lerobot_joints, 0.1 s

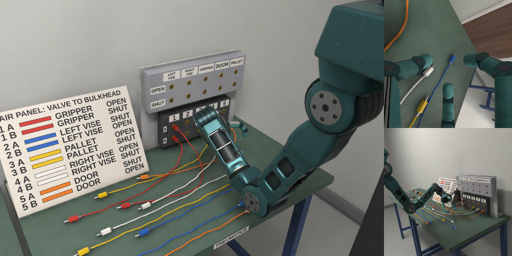R joints -6 16 105 -32 -87 133, 502 -131 108, -4 -82 -56, -87 -25 42, 54, tips 0 -35 152, 30 18 152, -31 18 152. Torso joints 705. Base. Camera -265 531 739, 74 -45 -50, -50 -86 5
{"j1.pos": -6.5, "j2.pos": 16.2, "j3.pos": 105.0, "j4.pos": -32.0, "j5.pos": -87.4, "j6.pos": 132.9, "grip.pos": 36, "thumb_x.pos": 0.0, "thumb_y.pos": -34.8, "thumb_z.pos": 152.2, "index_x.pos": 30.4, "index_y.pos": 17.6, "index_z.pos": 152.2, "middle_x.pos": -30.9, "middle_y.pos": 17.8, "middle_z.pos": 152.1, "t1.pos": 705.4, "forward.pos": 0.0, "left.pos": 0.0, "turn_left.pos": 0.0}

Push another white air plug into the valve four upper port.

{"j1.pos": -7.2, "j2.pos": 16.2, "j3.pos": 98.9, "j4.pos": -37.0, "j5.pos": -86.4, "j6.pos": 142.7, "grip.pos": 36, "thumb_x.pos": 0.0, "thumb_y.pos": -35.3, "thumb_z.pos": 152.2, "index_x.pos": 30.7, "index_y.pos": 18.0, "index_z.pos": 151.9, "middle_x.pos": -30.8, "middle_y.pos": 17.5, "middle_z.pos": 152.1, "t1.pos": 705.4, "forward.pos": 0.0, "left.pos": 0.0, "turn_left.pos": 0.0}
